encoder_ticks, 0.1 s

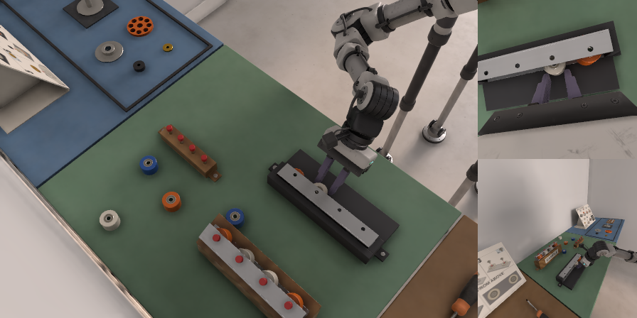R joints 58 48 -87 129 33 -93 -140, 714 97 32, 53 13 -84, 26 -97 1, 28. Torso joints 632. Base. Camera 1098 442 986, -23 -45 -86, -86 51 -4
2704,2596,1063,3515,2421,989,460,28,632,0,0,2048

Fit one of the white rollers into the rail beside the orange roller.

2692,2599,1071,3501,2423,995,458,28,632,0,0,2048
